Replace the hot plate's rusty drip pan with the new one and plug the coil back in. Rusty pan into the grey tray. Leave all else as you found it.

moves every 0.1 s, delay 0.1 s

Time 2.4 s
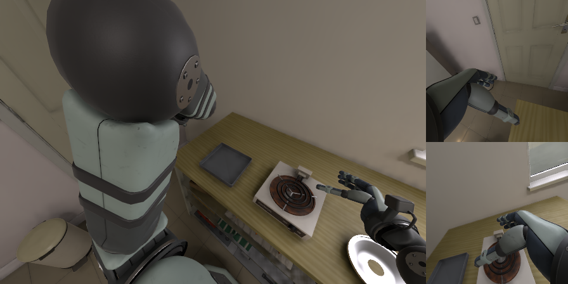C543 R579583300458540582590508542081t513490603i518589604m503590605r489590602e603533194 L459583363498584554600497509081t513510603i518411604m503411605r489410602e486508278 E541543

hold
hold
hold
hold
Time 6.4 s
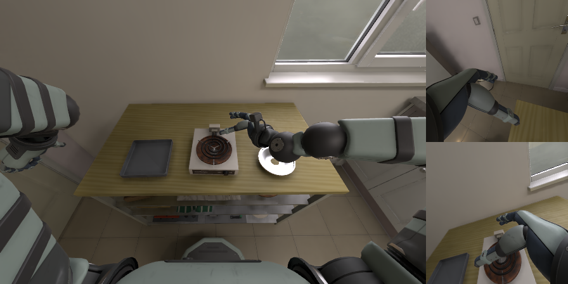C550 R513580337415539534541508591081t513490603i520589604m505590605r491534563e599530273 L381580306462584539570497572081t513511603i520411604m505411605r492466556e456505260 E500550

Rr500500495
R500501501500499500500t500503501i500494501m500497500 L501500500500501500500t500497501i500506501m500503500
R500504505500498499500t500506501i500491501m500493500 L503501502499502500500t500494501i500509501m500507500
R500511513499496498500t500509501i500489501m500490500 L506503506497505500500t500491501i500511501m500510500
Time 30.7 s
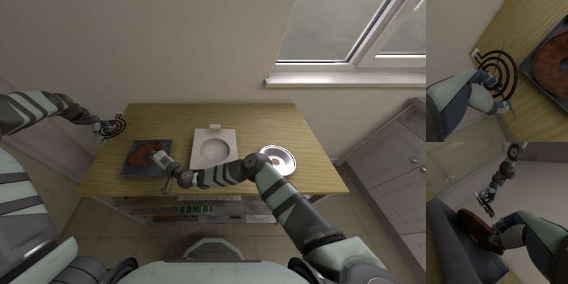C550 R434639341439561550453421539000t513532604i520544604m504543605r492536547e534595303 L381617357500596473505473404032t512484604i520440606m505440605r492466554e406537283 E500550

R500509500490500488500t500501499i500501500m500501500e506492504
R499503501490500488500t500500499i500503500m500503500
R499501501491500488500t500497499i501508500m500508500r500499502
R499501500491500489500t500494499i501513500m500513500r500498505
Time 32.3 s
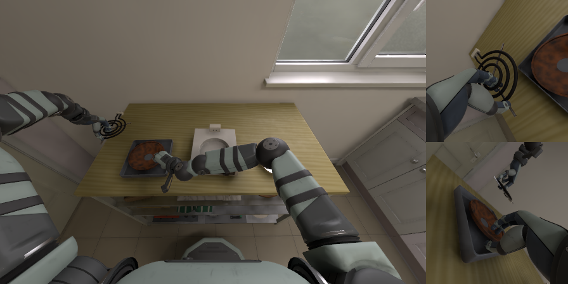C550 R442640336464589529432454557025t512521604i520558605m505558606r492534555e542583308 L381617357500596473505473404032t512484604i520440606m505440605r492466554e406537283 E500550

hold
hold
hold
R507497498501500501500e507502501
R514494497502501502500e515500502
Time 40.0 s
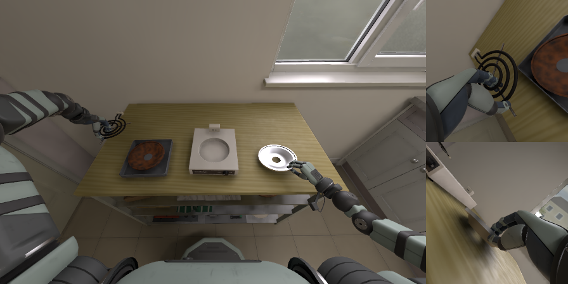C550 R586640329464569562465428560000t514533603i520546605m506546605r492534551e626584232 L380616357500596472505472404032t512484604i520440606m505440605r492466554e405537284 E500550

R499495499501500501500
R499491499502500502500t501521491i498489496m499490495r500501499
R499483500505500503500t501521490i498488495m498489494
R498475501507500504500t501521490m498488494
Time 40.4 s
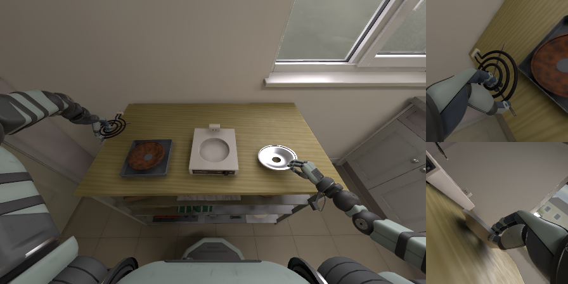C550 R585637329462567564466426558000t513535603i520545605m506546605r492535550e626584231 L380616357500596472505472404032t512484604i520440606m505440605r492466554e405537284 E500550

R494468502508499505500t502522489i497488495m498487493
R488464503508498505500t503523488i497487494
R479462505506497504500
R471462506503496502500t503524487m496486492r500500499
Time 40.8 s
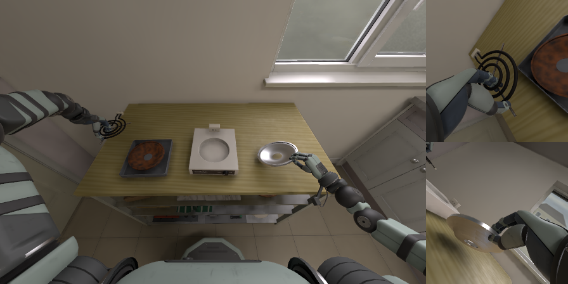C550 R581623331457557570470418548000t513536603i520544605m508545605r492535550e626586227 L380616357500596472505472404032t512484604i520440606m505440605r492466554e405537284 E500550

R463466506502494501500t504525486i497487493
R458472506501493501500t504526485i497486493m496485491
R453480507501493501500
R451487508501493501500t505527484m497484490
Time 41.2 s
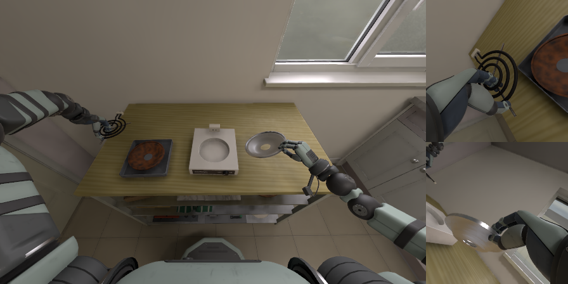C550 R564609334450554567467416543000t512536603i518544604m507545605r492535549e626583232 L380616357500596472505472404032t512484604i520440606m505440605r492466554e405537284 E500550

R449491509500493501500t505528483i500483491r500500499
R447493508500493501500
R448495507501494500500t505530482i500481490
R449496507501494501500t505530481m499484490r500501499
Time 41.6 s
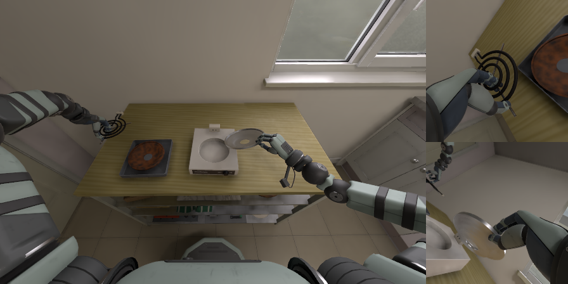C550 R542606338443554562464416540000t513536603i517545605m505544604r492535548e624572256 L380616357499596472505472404032t512484604i520440606m505440605r492466554e405537284 E500550

R453499506501494501500
R458503506501494501500t505532479i496482491m499483489
R464506505501495501500
R470507504500496500500t505533477i496482490
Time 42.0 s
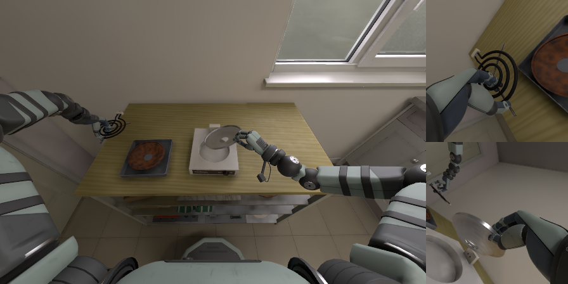C550 R522607342437553557461415536000t513536603i520544605m504544604r492536547e613569278 L380616357500596472505472404032t512484604i520440606m505440605r492466554e405537283 E500550

R478505502500497500500
R486503500501498500500
R494501499
hold
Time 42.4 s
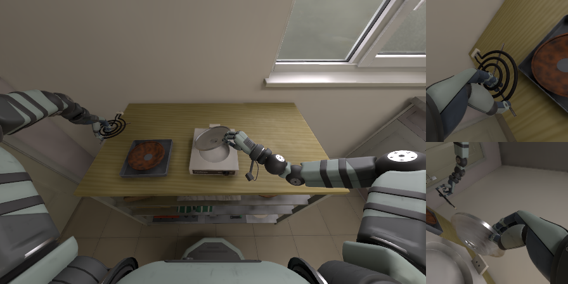C550 R513609343435553554459415534000t513536603i519544605m504544604r492536547e606571287 L380616357500596472505472404032t512484604i520440606m505440605r492466554e406537283 E500550

R501499499500500501500
hold
R501500499
R501502499
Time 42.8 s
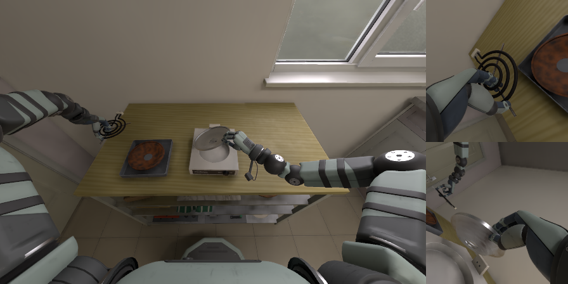C550 R513610343435553554460415534000t513536603i519544605m504544604r492536547e605571287 L380616357500596472505472404032t512484604i520440606m505440605r492466554e405537283 E500550

R501505498t505533478i496481489m499482488
R501509498
R501514498
R501517498
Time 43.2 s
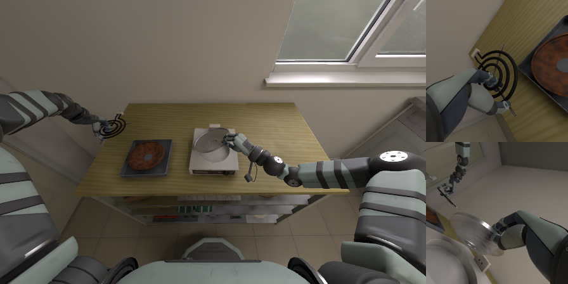C550 R513613343435553554460415534000t513536603i519544604m505544604r492536547e605573288 L380616357500596472505472404032t512484604i520440606m505440605r492466554e405537283 E500550

R502518498500500499500
R504518497499500498500
R505518495497500497500t503526485i497486493m499486491
R505520494496500496500t501510496i499495498m499495497
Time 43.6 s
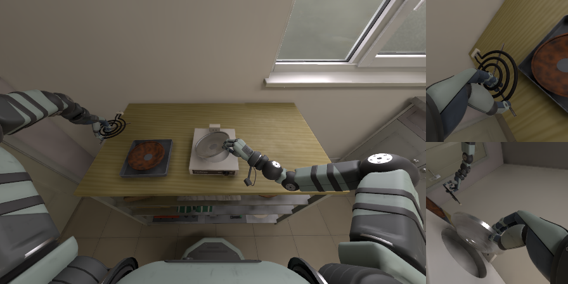C550 R514621342436555553458417536000t513535603i519544604m505545605r492536547e603577289 L380616357500596472505472404032t512484604i520440606m505440605r492466554e405537283 E500550

R505520496496500495500t500500499i501500500m501500500
R503518497496499495500t500500499i501501500m501501500
R502515498496499494500t500501499i500501500
R500508499495500492500t500502499i500502500m500501500
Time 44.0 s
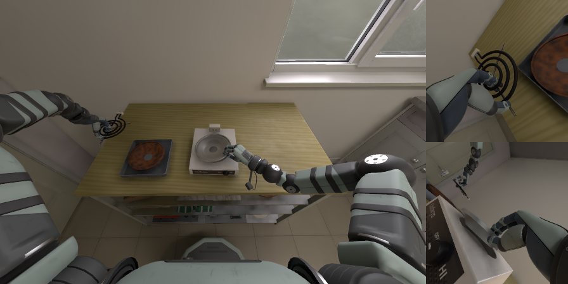C550 R515630341440563549452422540002t513531603i520545604m505546604r492536547e603578290 L380616357500596472505472404032t512484604i520440606m505440605r492466554e405537283 E500550

R499502500493500491500t500501499i500503500m500503500
R499498500491500489500t500496500i501508500m500508500r500499502
R499497501490500488500t500491500i501514500m500513500r500498505
R501497499491500489500t500490500i500514500m500513500r500498506
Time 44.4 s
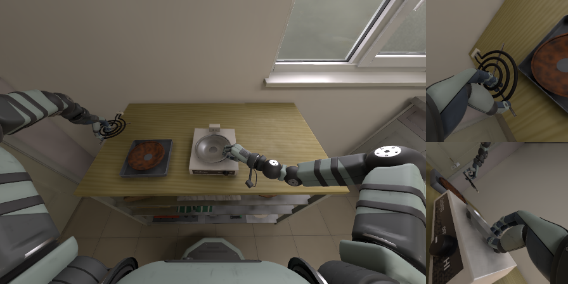C550 R515632341450576541441435548010t512528604i520550604m505551604r492536548e602571290 L380616357500596472505472404032t512484604i520440606m505440605r492466554e405537283 E500550

R504497497492501490500t500491501i500506501m500506501r500499505e497476498
R507498495492501490500t500494501i500500501m500500501r500500503e499479496
R508499493493500491500r500500502e499481496
R508500493495500494500t500501500i500498500e499487497
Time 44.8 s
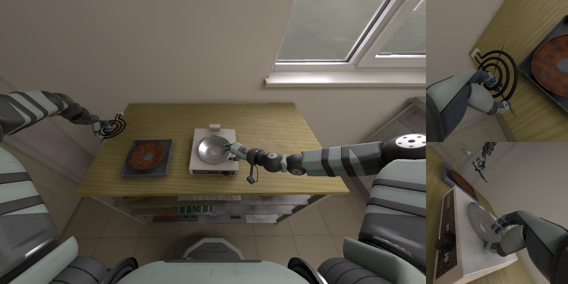C550 R517632340463587531433451556029t512518604i520559605m505559605r492534554e601560289 L380617357500596472505472404032t512484604i520440606m505440605r492466554e405537283 E500550

R508500494497500496500t500503500
R508498494
R508494493
R508489493500500500500t500501500
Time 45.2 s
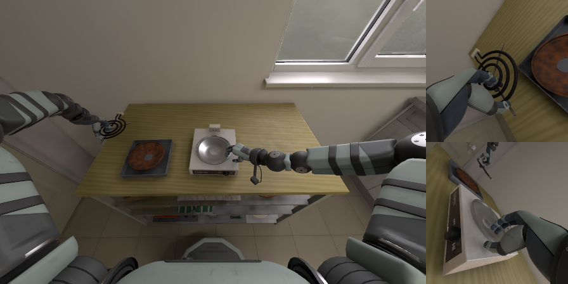C550 R521632337467590527430457558025t512520604i520558605m505558605r492534555e602555287 L380617357500596472505472404032t512484604i520440606m505440605r492466554e405537283 E500550

R507485493
R505487495
R503491497
R502495499
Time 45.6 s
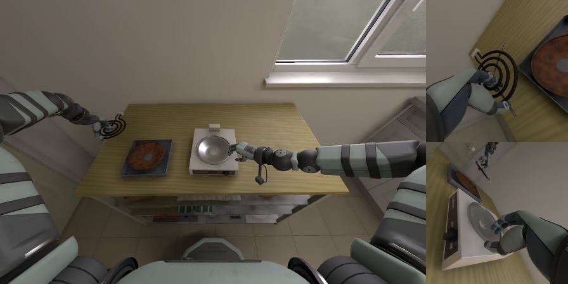C550 R523626335467590527430457558025t512520605i520558605m505558605r492534555e605552282 L380617357500596472505472404032t512484604i520440606m505440605r492466554e405537284 E500550

hold
R500499499
hold
R500499499t500499500i500502500m500502500 L502498498
R500498501498501501500t500495500i500505500m500505500 L506499498
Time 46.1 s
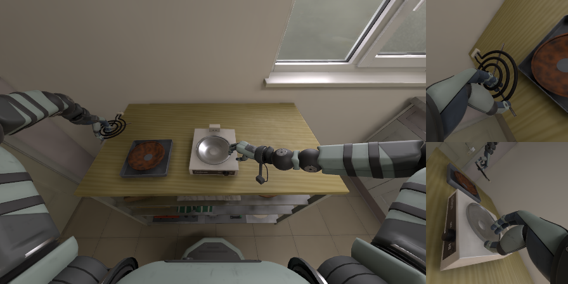C550 R523626335467590527430457558025t512520605i520558605m505558605r492534555e606551281 L380617357500596472505472404032t512484604i520440606m505440605r492466554e405537284 E500550

R500497505496502502500t500492500i500509500m500509500 L511499497
R499495512494504504500t500492500i500508500m500508500 L521499495
R498493518491506505500 L531500493
R498493522488507507500 L540501492
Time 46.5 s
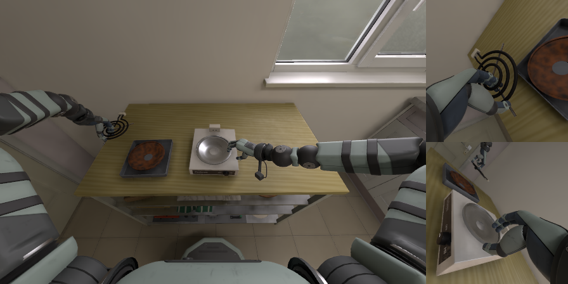C550 R522625338465591523434458562039t512514605i520565605m506565606r492534555e604550283 L385617356500596472505472404032t512484604i520440606m505440605r492466554e407535283 E500550

R498492525487508508500 L544502491e510489497
R497493527486509508500 L546502491
R496494527486509508500 L545501491
R496495527486509508500 L545501491500500499500
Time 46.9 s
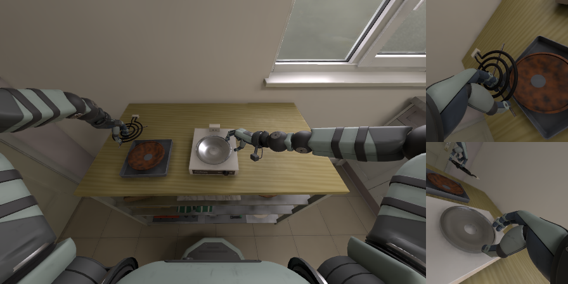C550 R521621349457590510447466577043t512512605i520567605m506568606r492534555e599549287 L403618353499596472505472404032t512484604i520440606m505440605r492466554e411528281 E500550

R497495526486509508500 L544502491
R497495526486509508500 L545502490
R496495526487509509500 L545501490
R497496526486509508500 L545501490
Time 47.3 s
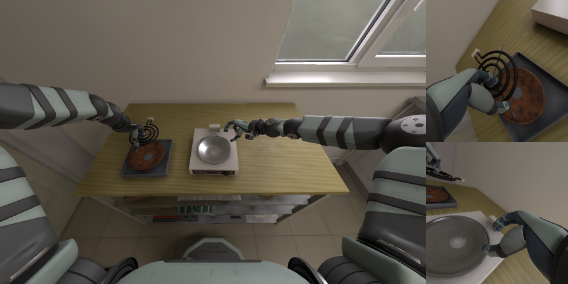C550 R519619361447585497462479590043t512512605i520567605m506568606r492534555e593550292 L423620349500596472505472404032t512484604i520440606m505440605r492466554e418524281 E500550

R497497526486509508500 L545502491
R496499526486509508500 L544502491500501499500
R496502526487509508500 L544502491
R496505524487508508500 L544502490
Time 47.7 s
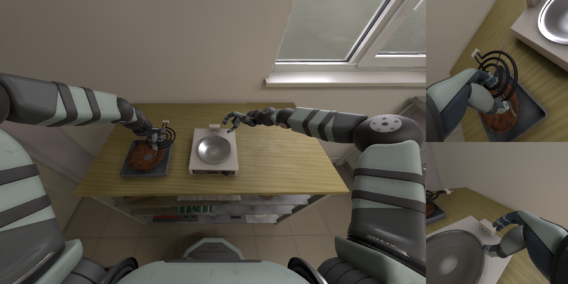C550 R517618373435575488476496597043t512512605i520567605m506568606r492534555e586555298 L442621345500596472505472404032t512484604i520440606m505440605r492466554e427521282 E500550

R497507522488508507500 L544502490
R498505517491506505500 L544501491
R498503511494504504500 L543501491501500499500
R499502504497503502500 L542502490
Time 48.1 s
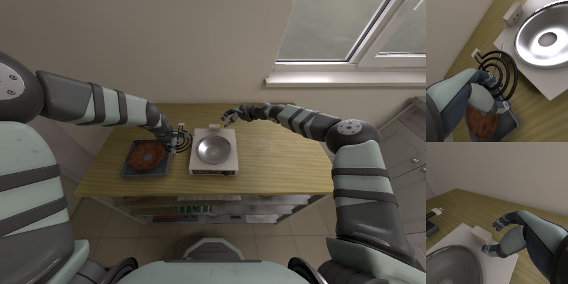C550 R516621383426565482487512598043t512512605i520567605m506568606r492534555e578563303 L462623341500596471504471404032t512484604i520440606m505440605r492466554e438520284 E500550

R499500500 L541503491
L537503492
R500499499500500500500 L533503492
L530504493
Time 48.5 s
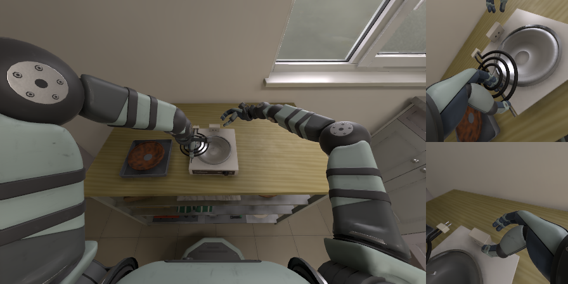C550 R515621385424563483489515598043t512512605i520567605m506568606r492534555e577565304 L480625337501596472504472404032t512484604i520440606m505440605r492466554e450521286 E500550

L527504494
L524505495
L522505495
L520504495500500499500
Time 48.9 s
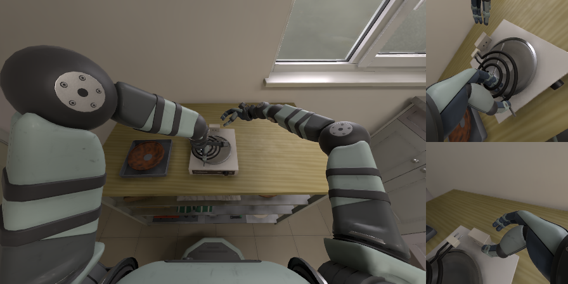C550 R515622385424563482489515598043t512512605i520567605m506568606r492534555e577565304 L492627335501596472504472404032t512484604i520440606m505440605r492466554e459523287 E500550

L516503496
L511502497
L505501497
L502499498
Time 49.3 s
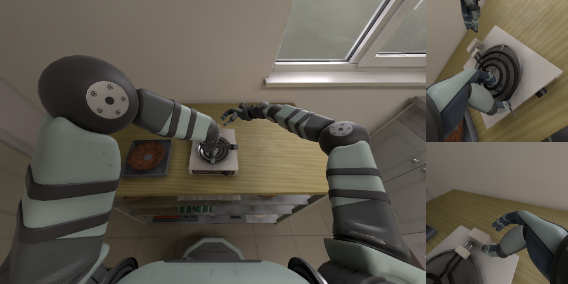C550 R515622385424563482489515598043t512512605i520567605m506568606r492534555e577565304 L500630334501596471504471404032t512484604i520440606m505440605r492466554e463526287 E500550

hold
hold
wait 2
L498499499
L497499500
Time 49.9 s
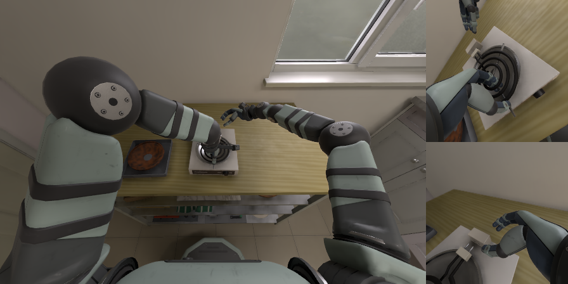C550 R515622385424563482489515598043t512512605i520567605m506568606r492534555e577565304 L501630333501596471504471404032t512484604i520440606m505440605r492466554e464526287 E500550

L497499500
hold
hold
R498501498
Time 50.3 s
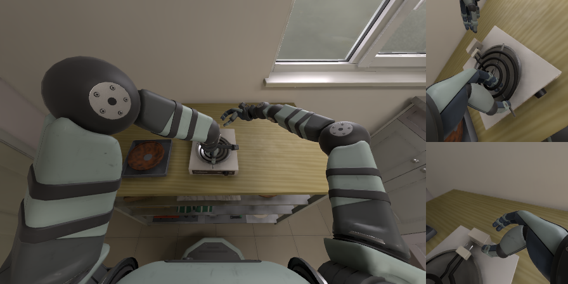C550 R515622385424563482489515598043t512512605i520567605m506568606r492534555e577565304 L500630334502596471504471404032t512484604i520440606m505440605r492466554e464526287 E500550

R497504498
R495509499 L499500499
R493512499 L499501500
R492511498500501500500 L499502502501500501500
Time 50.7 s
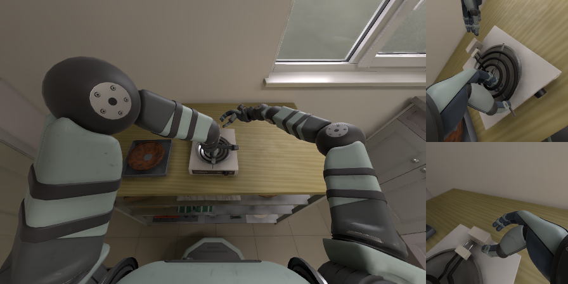C550 R514625385424563482489515598043t512512605i520567605m506568606r492534555e576566305 L500630334502596471504471404032t512484604i520440606m505440605r492466554e464526288 E500550

R492509498t500502500i500498500m500498500 L500503502
R492507497t500506500i500495500m500494500 L500504502500500501500
R493504497t500509500i500491500m500491500 L500504503
R495502497t500505500i500495500m500494500 L500504503
